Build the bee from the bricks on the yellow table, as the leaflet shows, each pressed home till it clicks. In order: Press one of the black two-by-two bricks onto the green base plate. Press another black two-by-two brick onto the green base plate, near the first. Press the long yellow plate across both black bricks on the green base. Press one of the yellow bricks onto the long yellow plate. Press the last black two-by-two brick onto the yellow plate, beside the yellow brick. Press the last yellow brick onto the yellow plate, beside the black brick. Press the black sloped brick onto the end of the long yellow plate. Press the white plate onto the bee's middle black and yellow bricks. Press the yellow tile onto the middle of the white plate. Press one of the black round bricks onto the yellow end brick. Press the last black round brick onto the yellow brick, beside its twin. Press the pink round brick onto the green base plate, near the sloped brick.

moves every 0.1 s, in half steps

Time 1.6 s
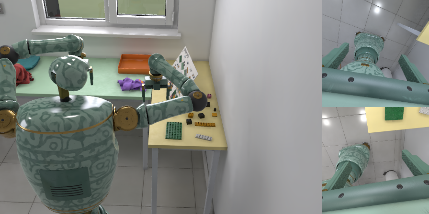C534 R498733600500600500600500510110e542697546 L401712602501600500599499510110e334661576

hold
R499496499 L499496499
R499486499e500492500 L500486497e503482492
R500474497e499482499 L500474497e504468487
R500464497e500468497 L501462496e506456483
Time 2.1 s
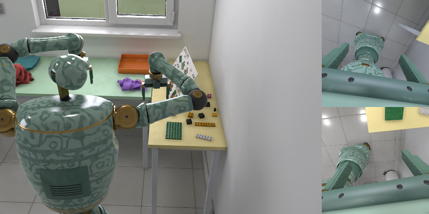C534 R498730600500600500600500510110e542695547 L401709602501600500599499510110e335657575

R500456497e499460496 L500456494e506454483
R499446499501500501500e499456499 L499446499e507450482
R499446499e497454497 L499448501501500501500e506452483
R499454499e497456497 L500454500e506454486
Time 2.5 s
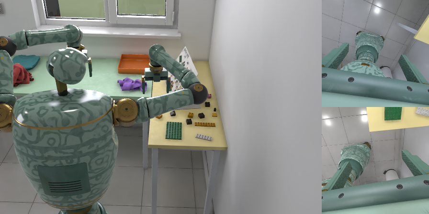C534 R498720599500600500600500510110e542686546 L401698602500600500599500510110e337647571

R499458499e499456499 L500458497e503458489
R500456500e499454499 L499456499e503456489
R500456500e497454497 L500456500e503458489
R499454499e499456499 L500456500e504458490
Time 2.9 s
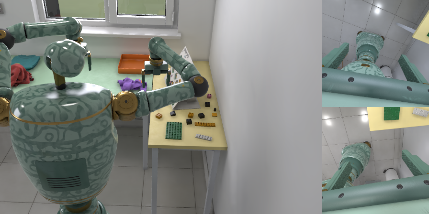C534 R498711599500600500600500510110e541677546 L401689601500600501599500510110e338638569

R499454499e499456499 L500454500e504456490
R499456499e499454499 L500454500e503456492
R500456500e499454499 L499456499e503456492
R500452500e497452500 L499454499e503456492
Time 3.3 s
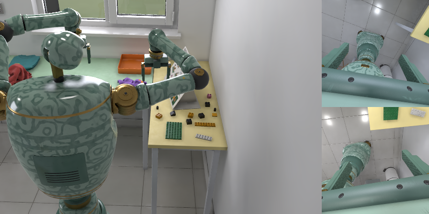C534 R498702599500600500600500510110e541667545 L401680602500600500599500510110e339629567

R500454500e497454500 L500454500e503456492
R499456499e497454500 L500454500e504456493
R500454500e497454500 L500454500e503456492
R500456500e497458500 L500458500e503460494
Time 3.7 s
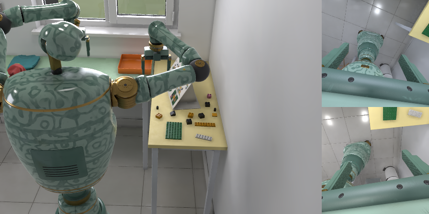C534 R498692599500600500600500510110e540658545 L401670602500600501599500510110e340620565

R499458499e499460501 L500458500e501460496
R499460499e497458500 L499460501e500460497
R500466500e499460499 L500466500e499462499
R500476500e499472501 L500476500499500499500e499472499
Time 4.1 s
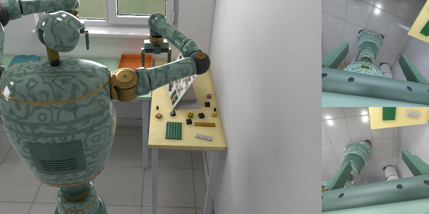C534 R498685599500600500600500510110e540649545 L401663602500600500599500510110e340612565

R500488500
hold
hold
R499498499
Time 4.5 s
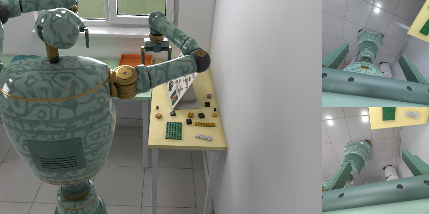C534 R498683600500600500600500510110e540648545 L401662602501600500599499510110e340610565

hold
R499498499
L499498499 B500501499
B501502496
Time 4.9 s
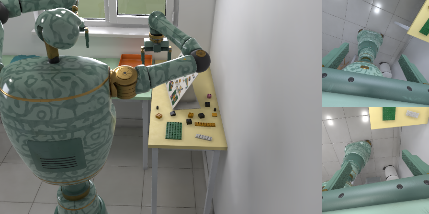C534 R498683600500600500600500509110e540648545 L401661602501600500600499510110e340610565

B503505491
B504507486
B505510482
B506512479
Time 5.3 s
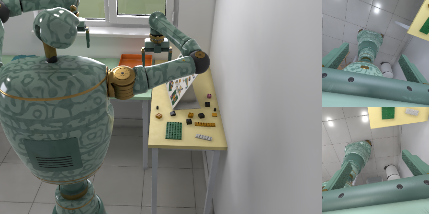C534 R499683598500600500600500506110e539648541 L402661603501600500600499506110e340610568

B507514475
B508516470
B510519465
B511521462
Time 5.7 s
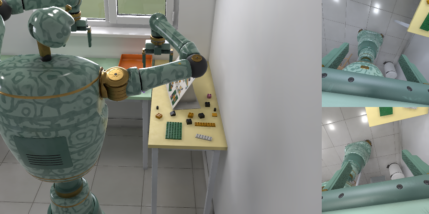C534 R500683592500600500600500497110e535648533 L404661606501600500600499498110e339610577

B512523459
B514525454
B515527450
B516529446
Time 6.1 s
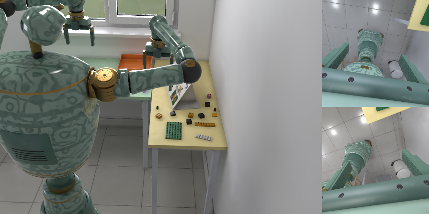C534 R500683586500600500599500486110e527648521 L407661610501600500599499487110e339610590

B517531444
B518533440
B519534437
B520536434
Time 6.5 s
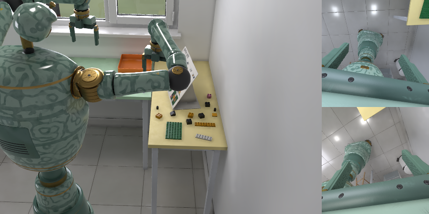C534 R499683574500600500595500468110e515648507 L412661616501600500595499468110e341610607

B522538430
B522539427
B523540425
B524541424
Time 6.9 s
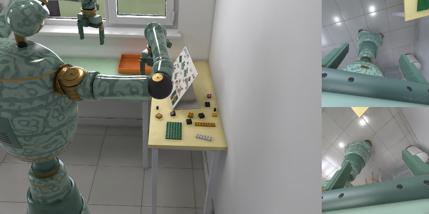C534 R496683562500600500586500449110e498648493 L419661621500600499586499449110e348610627

B525543420
B525544418
B526545417
B527546415
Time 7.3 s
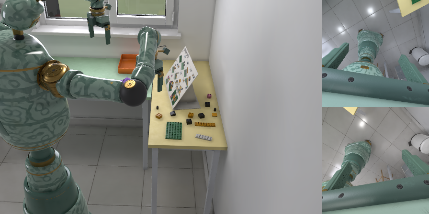C534 R490683549500600500572500430110e475648482 L429661624500600499572499431110e361610647

B527546414
B528546413
B528547412
B529548409
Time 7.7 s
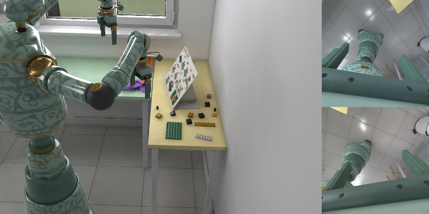C534 R480683538500600500552500414110e449648476 L440661626500600499552499415110e380610665

B529548409
B529548409
B528549409
B528549409
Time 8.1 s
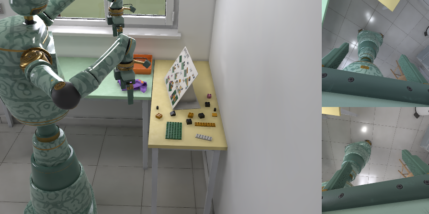C534 R466683529500600500527500404110e420648478 L451661624500600499528499404110e403610678

B529549408
B529549408
B529549408
B529548410
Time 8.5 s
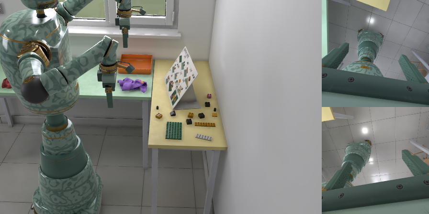C534 R451683524500600500501500400110e393648487 L461661620500600499502499400110e429610684

B529547411
B528547412
B527547412
B526546415
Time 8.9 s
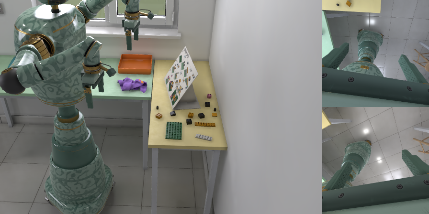C534 R435683523500600500476500403110e370648502 L470661613500600500476499403110e455610683

B526545417
B526544418
B525543420
B524541423
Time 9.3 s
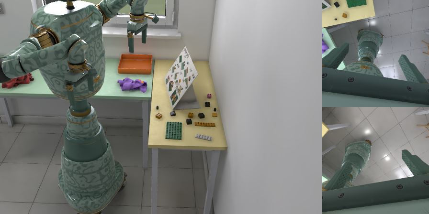C534 R421683526500600500453500412110e352648521 L476661605499600500454499411110e478610677

B523540425
B523539427
B521538430
B520536433
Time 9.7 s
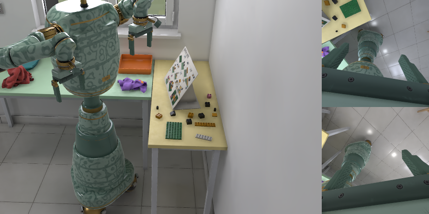C534 R409683531500600500436500423110e341648540 L480661597499600500436499423110e497610666

B519535436
B519533440
B518531442
B516529446
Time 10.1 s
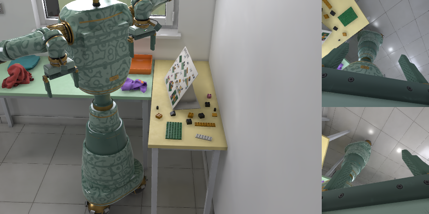C534 R400683537500600500423500436110e335648559 L482661590499600500423499436110e511610655

B515528449
B514526454
B513523457
B511521461
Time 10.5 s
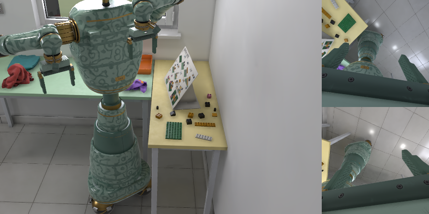C534 R395683542500600500416500446110e332648573 L482661585499600500416499446110e520610644

B510519465
B509517469
B508515473
B506512478
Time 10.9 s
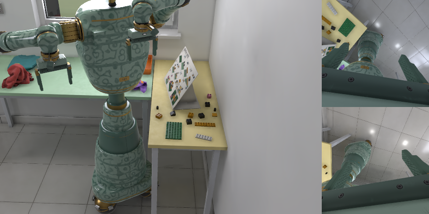C534 R391683547500600500410500455110e332648583 L482661580499600500411499455110e526610636

B505510482
B504508486
B503506490
B501503495
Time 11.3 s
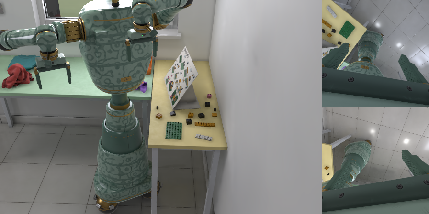C534 R389683549500600500409500459110e332648588 L482661578499600500409499459110e528610633

hold
hold
hold
hold
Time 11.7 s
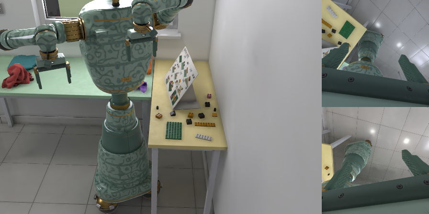C534 R389683550500600500409500460110e332648588 L482661578499600500409499459110e528610632

hold
E505501
E521503
E546506
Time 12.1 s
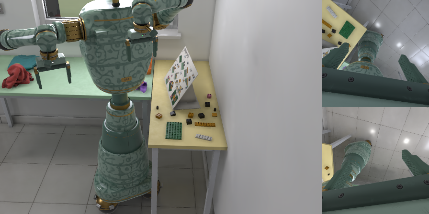C534 R389683550500600500409500460110e332648588 L482661578499600500409499459110e528610632

E577510
E607514
E633517
E652520
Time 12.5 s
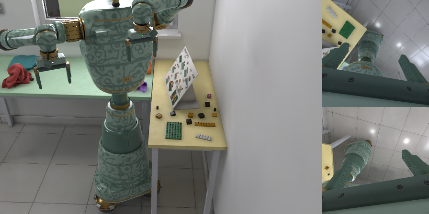C534 R389683550500600500409500460110e332648588 L482661578499600500409499459110e528610632

E665521
E670522
E667522
E657521
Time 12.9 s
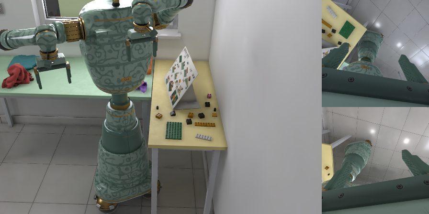C534 R389683550500600500409500460110e332648588 L482661578499600500409499459110e528610632

E639518
E614515
E584511
E551507
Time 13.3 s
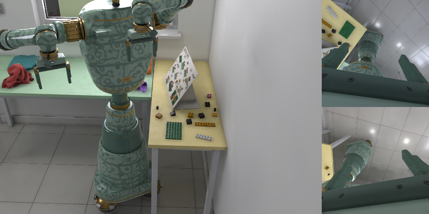C534 R389683550500600500409500460110e332648588 L482661578499600500409499459110e528610632

hold
hold
hold
hold
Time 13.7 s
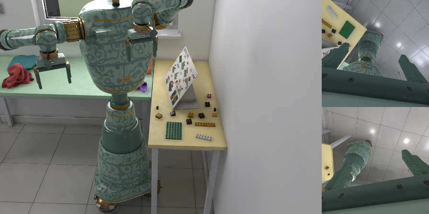C534 R389683550500600500409500460110e332648588 L482661578499600500409499459110e528610632

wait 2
L504508507500504500460
L510520514500508500460
L523532527500514500460
L534542538500518500481
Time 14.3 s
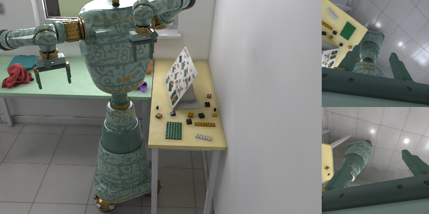C534 R389683550500600500409500460110e332648588 L484665580499600500407499464065e532612633

L546552549500524500500
L554558559500530500500
L557562564502532499500
L558564566502532499500
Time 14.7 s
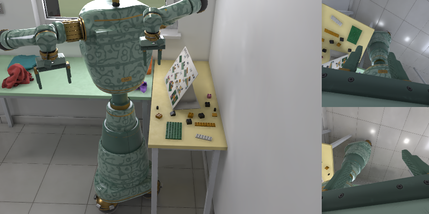C534 R389683550500600500409500460110e332648588 L494677592499600500401499483055e548619639

L557566564502532499500
L557568564502532499500
L557568564502532499500
L557570564502532499500
